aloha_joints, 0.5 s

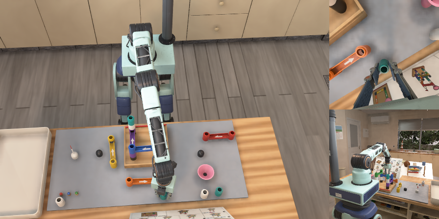R joints -3 72 8 47 -9 62 27, 705 67 40, 0 0 -100, 31 95 0, 32. Torso joints 403. Base. Camera 1231 16 1541, -55 5 -83, 7 100 1
[-0.044, 1.258, 0.139, 0.813, -0.151, 1.073, 0.474, 0.23, 0.403, 0.000, 0.000, 0.000]

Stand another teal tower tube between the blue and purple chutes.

[0.000, 1.086, 0.175, 1.001, -0.176, 1.062, 0.483, 0.00, 0.403, 0.000, 0.000, 0.000]
